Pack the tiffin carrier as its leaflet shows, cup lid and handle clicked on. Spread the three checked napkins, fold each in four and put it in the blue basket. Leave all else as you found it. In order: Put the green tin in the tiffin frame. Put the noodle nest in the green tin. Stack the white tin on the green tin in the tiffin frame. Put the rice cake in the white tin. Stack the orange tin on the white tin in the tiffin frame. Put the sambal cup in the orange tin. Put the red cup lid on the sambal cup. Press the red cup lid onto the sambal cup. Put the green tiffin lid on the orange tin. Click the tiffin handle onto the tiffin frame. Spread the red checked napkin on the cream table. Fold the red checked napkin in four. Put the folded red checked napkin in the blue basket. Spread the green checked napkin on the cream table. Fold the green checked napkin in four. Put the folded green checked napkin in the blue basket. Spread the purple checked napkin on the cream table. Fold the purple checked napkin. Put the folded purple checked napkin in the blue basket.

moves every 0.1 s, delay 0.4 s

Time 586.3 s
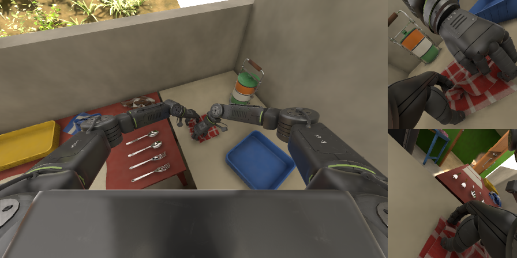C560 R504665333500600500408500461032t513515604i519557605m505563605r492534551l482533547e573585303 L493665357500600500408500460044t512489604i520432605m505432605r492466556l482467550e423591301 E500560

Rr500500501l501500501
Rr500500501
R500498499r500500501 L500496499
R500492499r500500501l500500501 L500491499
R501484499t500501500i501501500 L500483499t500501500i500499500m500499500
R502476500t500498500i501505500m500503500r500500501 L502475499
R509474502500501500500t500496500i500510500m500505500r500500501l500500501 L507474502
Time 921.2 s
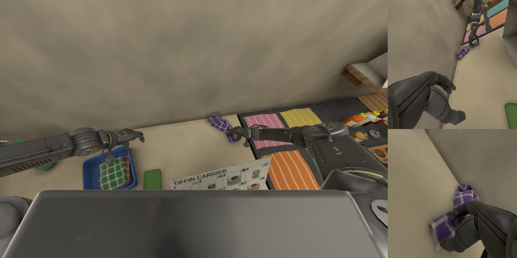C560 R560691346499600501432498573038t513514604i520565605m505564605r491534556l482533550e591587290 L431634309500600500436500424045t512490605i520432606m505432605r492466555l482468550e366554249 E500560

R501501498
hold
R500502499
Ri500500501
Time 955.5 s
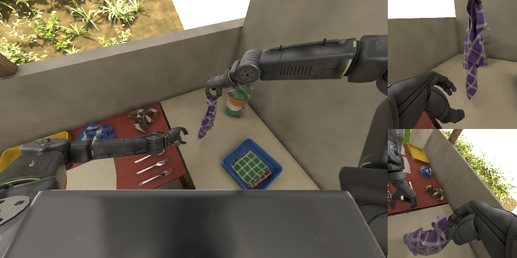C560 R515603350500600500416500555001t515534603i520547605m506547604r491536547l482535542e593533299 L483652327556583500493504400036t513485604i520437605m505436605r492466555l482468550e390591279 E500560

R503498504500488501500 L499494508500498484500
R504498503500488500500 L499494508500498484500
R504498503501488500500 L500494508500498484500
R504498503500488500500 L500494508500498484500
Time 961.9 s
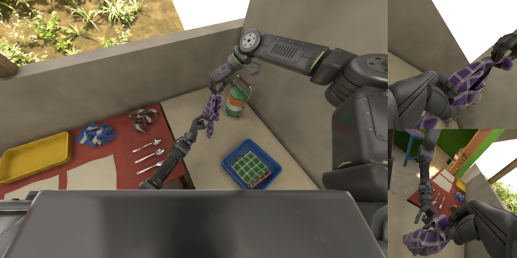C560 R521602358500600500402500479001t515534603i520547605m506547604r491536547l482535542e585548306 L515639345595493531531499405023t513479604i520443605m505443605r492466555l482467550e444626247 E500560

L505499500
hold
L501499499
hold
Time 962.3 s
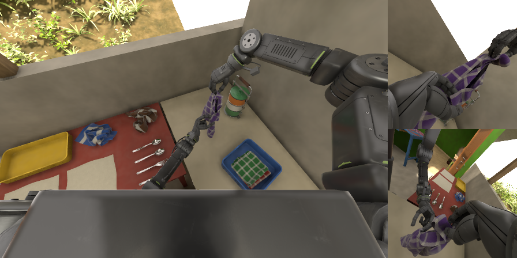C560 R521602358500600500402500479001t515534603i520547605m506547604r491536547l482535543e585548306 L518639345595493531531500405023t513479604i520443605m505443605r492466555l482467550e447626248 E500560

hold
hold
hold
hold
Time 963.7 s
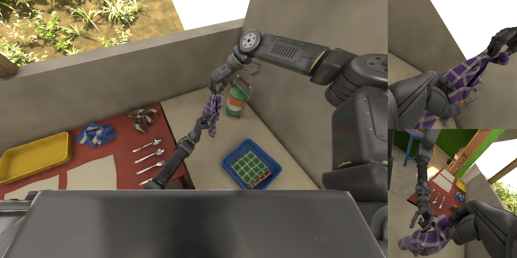C560 R521602358500600500402500479001t515534603i520547605m506547604r491536547l482535542e585548306 L519639345595493531531500405019t513475604i520443605m505445605r492466555l482467550e448625248 E500560

L498499502t500497500i500504500m500505500
Lt500496500i500504500m500505500
Lt500496500i500504500m500505500
Lt500496500i500505500m500505500
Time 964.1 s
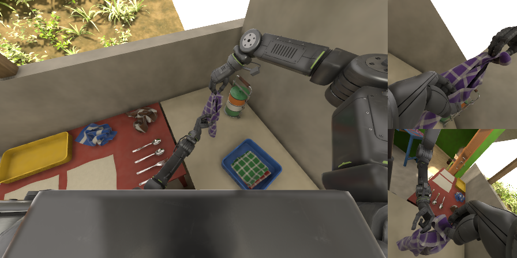C560 R521602358500600500402500479001t515534603i520547605m506547604r491536547l482535542e585548306 L519639347595493531531500405010t513472604i520448605m505450605r492466556l482467550e448625249 E500560

Lt500496500i500505500m500505500
Lt500496500i500505500m500505500
Lt500495500i500505499m500506499
Lt500493500i500506499m500505499
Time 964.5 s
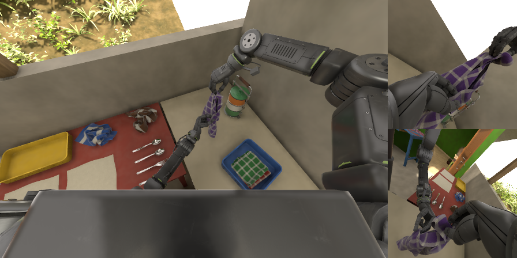C560 R521602358500600500402500479001t515534603i520547605m506547604r491536547l482535542e585548306 L519639347595493531531500405000t513467604i520453605m505456605r492466556l482467550e448625250 E500560

Lt500495499
Lt500493498i499503500
Lt501482495i497507498m498510495r500500498l500500498
Lt502474491i496509496m498513493
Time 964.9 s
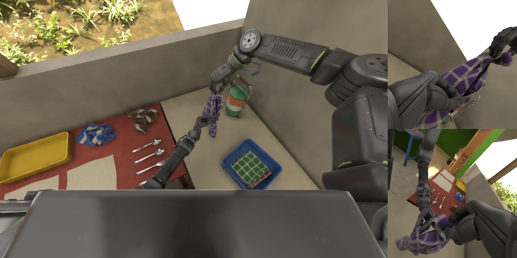C560 R521602358500600500402500479001t515534603i520547605m506547604r491536547l482535542e585548306 L519639347595493531531500405000t513468606i521457605m506458607r492466556l482467550e448625250 E500560

Lt503470488i496511495m498514491r500500497l501500498
Ll501499498
Lr500500498
Lm497514492r500500498l500500498
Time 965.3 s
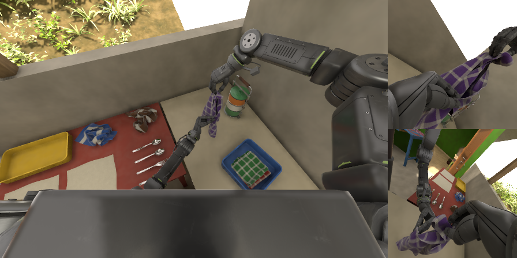C560 R521602358500600500402500479001t515534603i520547605m506547604r491536547l482535542e585548306 L519639347595493531531500405000t512466606i520458605m504458607r492466555l482467549e448625250 E500560

Lr500500498l500500498
Lr500500498
Lr500500498l500500498
Lr500500498
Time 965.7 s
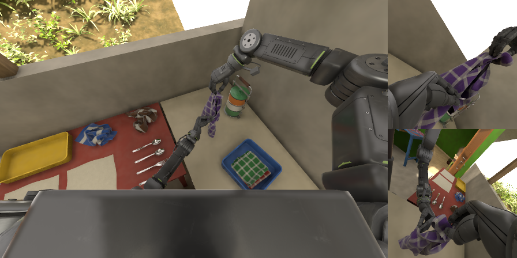C560 R521602358500600500402500479001t515534603i520547605m506547604r491536547l482535542e585548306 L519639347595493531531500405000t513464606i521458605m507459607r492466552l482466547e448625250 E500560

Lr500500498l500500498
Lr500499498
Ll500499499
L498498499500500501500l500499499
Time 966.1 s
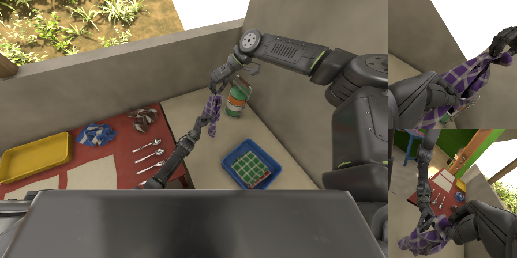C560 R521602358500600500402500479001t515534603i520547605m506547604r491536547l482535542e585548306 L519639347595493531531500405000t513464606i521458605m506459607r492466550l482466545e448625250 E500560

R500499499500502500500 L495494497499500504500r499499499
R501499499500504500500 L491488494497500507500
R502499499501505500500 L487484492497500509500r500499499
R502499498501506500500 L486482490496499511500r500499500
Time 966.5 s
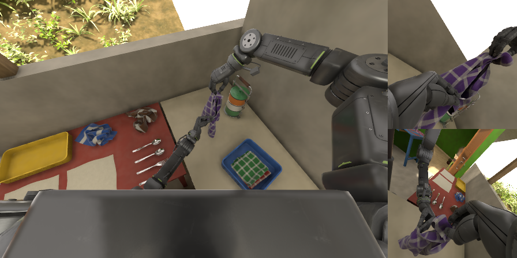C560 R521602358500600500402500479001t515534603i520547605m506547604r491536547l482535542e585548306 L519639347595493531531500405000t513464606i521458605m506459607r492466548l482465543e448625250 E500560

R502499498500506500500 L486481490496499511500
R503499499500506500500 L486481491496499511500e469501502
R503500499500507500500e504497497 L485480493497499511500e479501505
R503500499500507500500 L484479494497499511500e468497511
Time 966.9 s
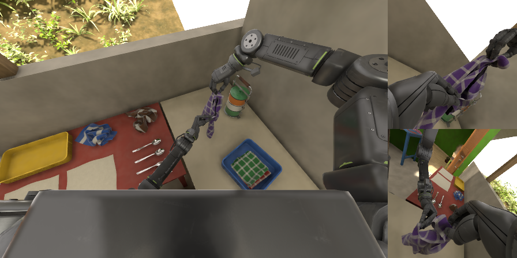C560 R521602358500600500401500484001t515534603i520547605m506547604r491536547l482535542e587548305 L515635345595503531531500405000t513464606i521459605m506459607r492465547l482465543e440626248 E500560

R503499499500508500500 L484478494496499511500
R503499499500508500500 L484478494496499511500
R502499499500508500500 L484478495496499511500
R503499498500508500500 L484479495496499511500
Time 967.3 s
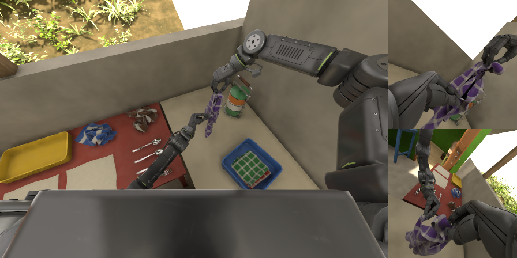C560 R523602358500600500400500492001t515534603i520547605m506547604r491536547l482535542e589547304 L511628343593517532533500405000t513465606i521459605m506459607r492464547l482465543e431625248 E500560

R503499498500509500500 L484479495496499511500
R503499498500509500500 L484479495496499511500
R503499499501509500500 L484478495496499511500
R503499499501508500500 L484478495496499511500
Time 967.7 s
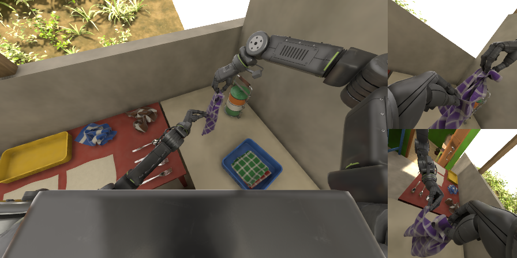C560 R524602358500600500400500502001t515534603i520547605m506547604r491536547l482535542e591546302 L505622342590531532534499406000t513465606i521459605m506459607r492464547l482465543e422622253 E500560

R503499499500509500500 L485478496496499512500
R504499498500511500500 L485478497496498513500e490488523
R504499498500512500500 L485478497495498513500e492488525
R504499497500513500500 L485478497495497513500e495488525
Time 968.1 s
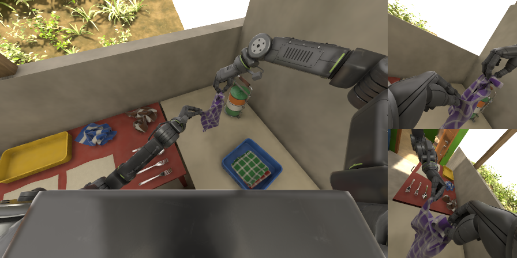C560 R525601358500600500401500513001t515534603i520547605m506547604r491536547l482535542e594545300 L499614340583545532536499407000t513465606i521459605m506459607r492464547l482465543e416619258 E500560

R504499497500513500500 L485478497494497513500
R503499497500512500500 L486480497495497512500
R502499498500509500500 L490485497496498509500
Rt500513495
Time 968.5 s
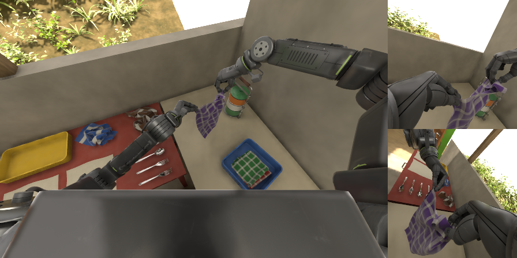C560 R526601358500600500403500525001t515534603i520547605m506547604r491536547l482535542e596543298 L495608340576557531538500407000t513465606i521459605m506459607r492464547l482465543e413616265 E500560

hold
hold
hold
hold
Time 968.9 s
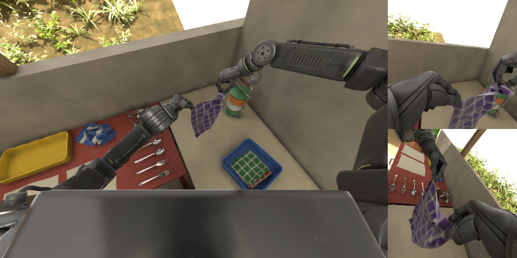C560 R527602357500600500407500536001t515534603i520547605m506547604r491536547l482535542e598542297 L491604339568567530540499409000t513464606i521459605m506461606r492464547l482465543e413613272 E500560

hold
hold
hold
hold
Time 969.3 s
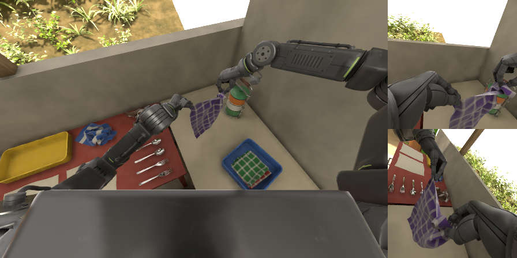C560 R527602357500600500407500536001t515534603i520547605m506547604r491536547l482535542e598542297 L491603339568567530540499409000t513464606i521459605m506461606r492464547l482465543e413613272 E500560

hold
hold
hold
hold
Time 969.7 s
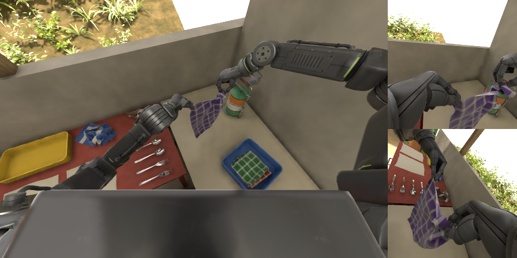C560 R527602357500600500407500536001t515534603i520547605m506547604r491536547l482535542e598542297 L491604339568567530540499409000t513464606i521459605m506461606r492464547l482465543e413613272 E500560

hold
hold
hold
Rt499509497i499493498m499496498
Rt499507498i499495499m499497499
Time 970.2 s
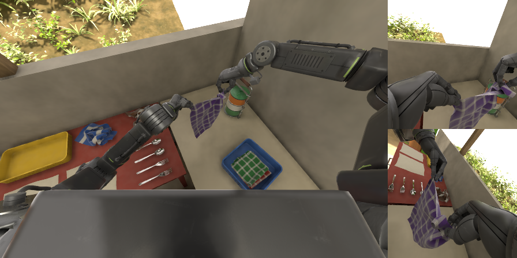C560 R527602357500600500407500536001t515534603i520547605m506547604r491536547l482535542e598542297 L491604339568567530540499409000t513464606i521459605m506461606r492464547l482465543e413613272 E500560

Rt499505499m499498499
Rt499504499i499496499
Rm500498499l500500501
Rt499503499i499497499r500499501
R500499499l501499501
R502499500m500498500r500499502l501499501
R504499501t499502499l501499501
R505500501l500499501
R506500501r500500501l500500501
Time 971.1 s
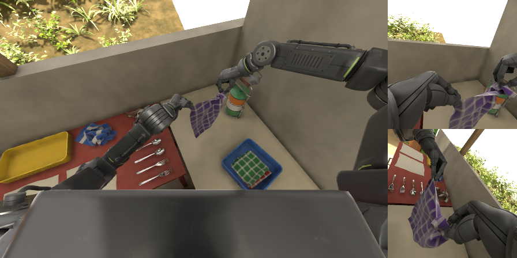C560 R527602357500600500407500536002t514533604i520547605m505548604r492536548l482535543e598542297 L491604339568567530540499409000t513464606i521459605m506461606r492464547l482465543e413613272 E500560

R506499501m500499499l500500501
R506499501
R505499501r500500501e499499501
R505499501t500502500e499499501
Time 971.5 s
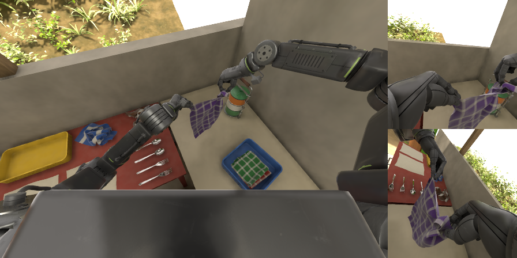C560 R529602358500600500407500536001t513532603i519546605m505547605r492535549l482534545e598542296 L491604339568567530540499409000t513464606i521459605m506461606r492464547l482465543e413613272 E500560

R505499502e499500501
R506499502l500500501
R506500502
R506499501
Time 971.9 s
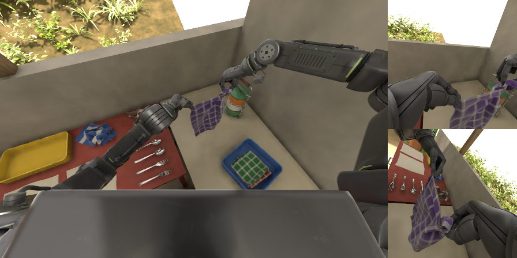C560 R531602359500600500407500536001t513532604i519546605m505547604r492535550l482534545e599542296 L491604339568567530540499409000t513464606i521459605m506461606r492464547l482465543e413613272 E500560

R506499501t500502499i500499500
R506499501
R506499501
R505499501
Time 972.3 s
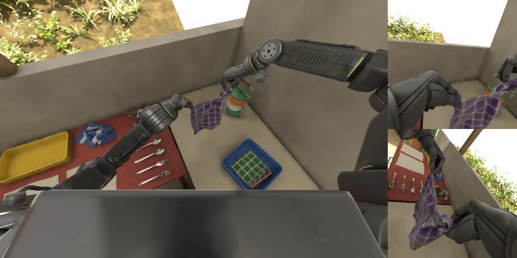C560 R533602360500600500407500536000t513533604i519545605m505547604r492535551l482534546e599543295 L491604339568567530540499409000t513464606i521459605m506461606r492464547l482465543e413613272 E500560

R505499501
R505499502
R506499502
R505499501
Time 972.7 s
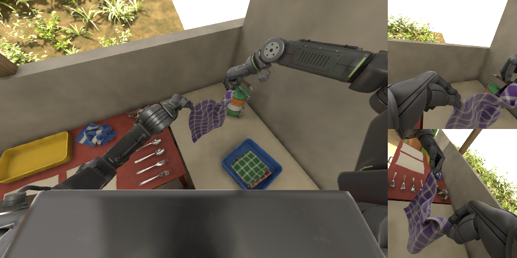C560 R535602361500600500407500536000t513534603i519545605m505546604r492535551l482534546e600543295 L491604339568567530540499409000t513464606i521459605m506461606r492464547l482465543e413613272 E500560

hold
hold
hold
hold
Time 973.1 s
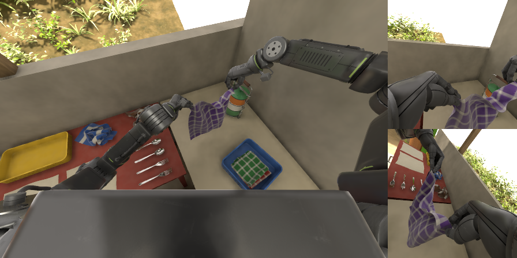C560 R538602362500600500407500536000t513534603i519545605m505546604r492535551l482534546e600544295 L491604339568567530540499409000t513464606i521459605m506461606r492464547l482465543e413613272 E500560

hold
hold
hold
hold
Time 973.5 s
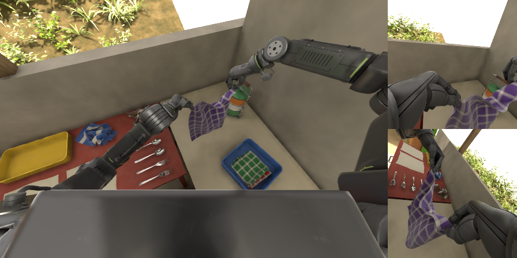C560 R538602362500600500407500536000t513534603i519545605m505546604r492535551l482534546e600544295 L491604339568567530540499409000t513464606i521459605m506461606r492464547l482465543e413613272 E500560

hold
hold
hold
hold
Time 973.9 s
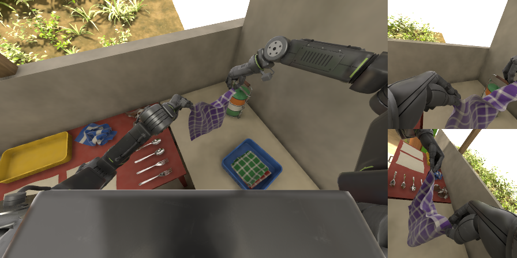C560 R538602362500600500407500536000t513534603i519545605m505546604r492535551l482534546e600544295 L491604339568567530540499409000t513464606i521459605m506461606r492464547l482465543e413613272 E500560

hold
hold
hold
hold
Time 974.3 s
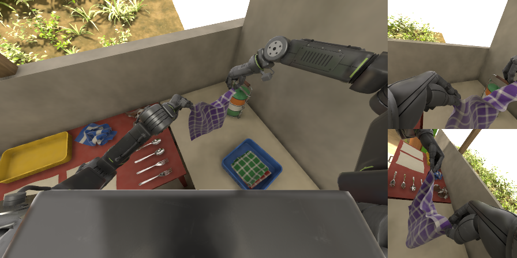C560 R538602362500600500407500536000t513534603i519545605m505546604r492535551l482534546e600544295 L491604339568567530540499409000t513464606i521459605m506461606r492464547l482465543e413613272 E500560

hold
hold
hold
hold
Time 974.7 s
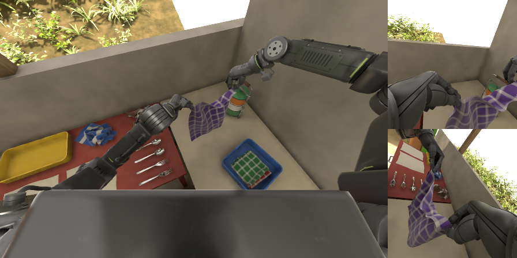C560 R538602362500600500407500536000t513534603i519545605m505546604r492535551l482534546e600544295 L491604339568567530540499409000t513464606i521459605m506461606r492464547l482465543e413613272 E500560

hold
hold
hold
hold
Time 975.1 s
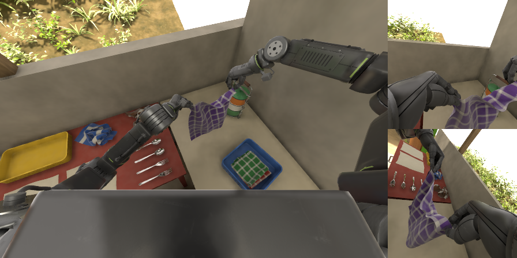C560 R538602362500600500407500536000t513534603i519545605m505546604r492535551l482534546e600544295 L491604339568567530540499409000t513464606i521459605m506461606r492464547l482465543e413613272 E500560

hold
hold
hold
hold
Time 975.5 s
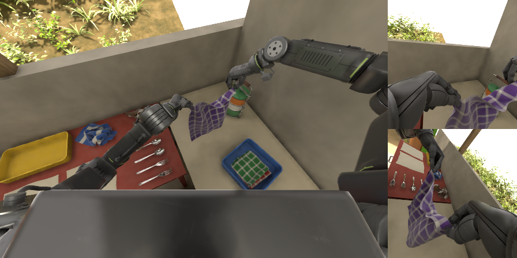C560 R538602362500600500407500536000t513534603i519545605m505546604r492535551l482534546e600544295 L491604339568567530540499409000t513464606i521459605m506461606r492464547l482465543e413613272 E500560

hold
hold
hold
hold
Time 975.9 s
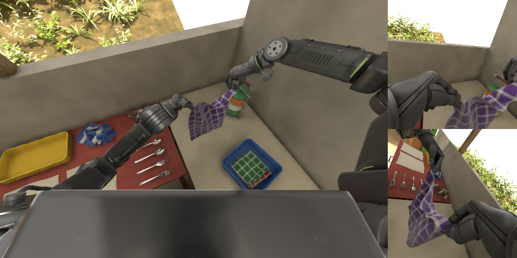C560 R538602362500600500407500536000t513534603i519545605m505546604r492535551l482534546e600544295 L491604339568567530540499409000t513464606i521459605m506461606r492464547l482465543e413613272 E500560

hold
Rt500503499i500498499m500499500
Rt501508497i499495498m500496498
Rt502514495i499493497m500494497r500500498l501500499
Rl501501498
hold
Ri498492497m499494497r500501498l500500498
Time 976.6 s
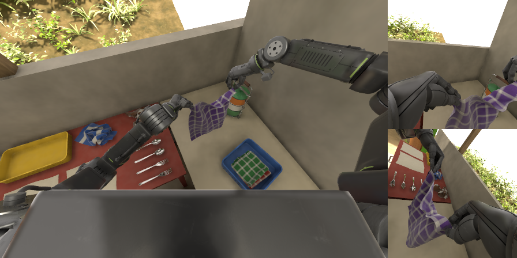C560 R538602362500600500407500536000t513534603i519545605m505546604r492535551l482534546e600544295 L491604339568567530540499409000t513464606i521459605m506461606r492464547l482465543e413613272 E500560

Rt501513494l500500498
hold
hold
Rr500500499
hold
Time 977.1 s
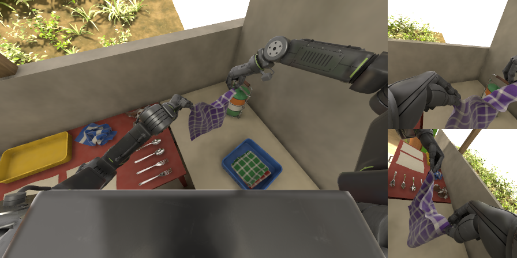C560 R538602362500600500407500536000t513536603i520545605m505545604r492536548l482535544e600544295 L491604339568567530540499409000t513464606i521459605m506461606r492464547l482465543e413613272 E500560

R499501500 L498500500
R499502502500502500500 L496501501501499499500
R499503503500503500500 L494501501
R500503503500504499500 L493502501501498499500
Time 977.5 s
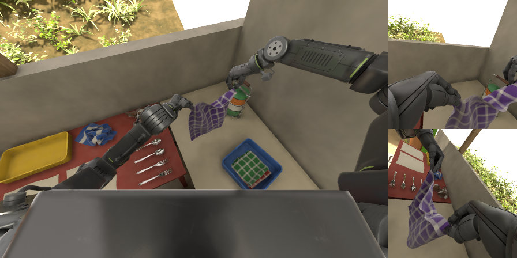C560 R538602362500600500407500536000t513536603i520545605m505545604r492536547l482535543e600544295 L491604339568567530540499409000t513464606i521459605m506461606r492464547l482465543e413613272 E500560

R500503503501503499500 L492502501501498499500
R500503504501503500500 L493502502501497498500
R499504504501504500500 L493501502
R500504504500504500500 L493501502501498498500
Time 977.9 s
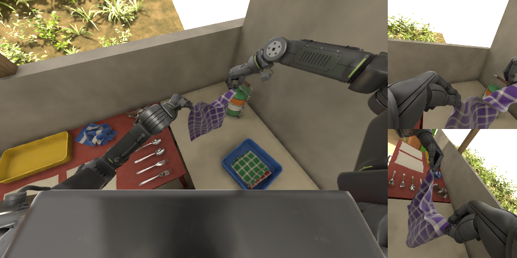C560 R538602363500600500408500538000t513536603i520545605m505545604r492536547l482535542e599544295 L490604340568566531541500409000t513464606i521459605m506461606r492464547l482465543e412613271 E500560

R500504503500504500500 L493502501501498499500
R499503503500503500500 L493502501501498498500
R499503503500503500500 L493502501501497499500
R499503503500503500500 L493501502501497498500
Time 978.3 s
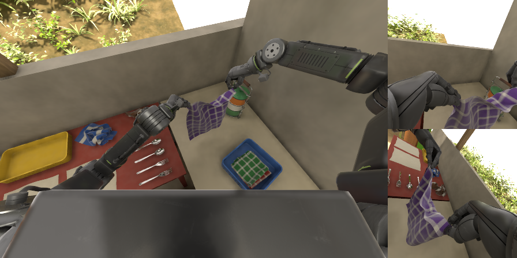C560 R538604365500600500409500542000t513536603i520545605m505545604r492536547l482535542e599544296 L487605341569565533544500410000t513465606i521459605m506461606r492464547l482465543e411613269 E500560

R499504503500504500500e496498503 L493501502
R499504504500504500500 L493501502501498498500
R499503504501504500500 L493502501501498499500
R500503504501504500500 L493502501501498499500
